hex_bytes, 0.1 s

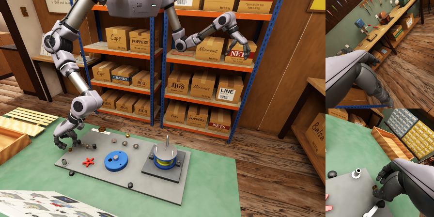R -409 560 528, 0 100 0, -97 0 -23, 24, tips 15 27 125, 22 67 125, 5 66 125, -11 40 67, -27 37 60. L 472 258 1032, 0 100 0, -83 0 55, 96, tips 15 12 123, 26 -105 124, 5 -106 125, -16 -106 122, -40 -102 103. Base. Camera 612, 2 55 84, 100 -4 0

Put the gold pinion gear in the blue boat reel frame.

7F3805844800800800BFE800800800800800800800800800800800800800800800800800800800800800000800800800800800800800800800800800800800800800800800800
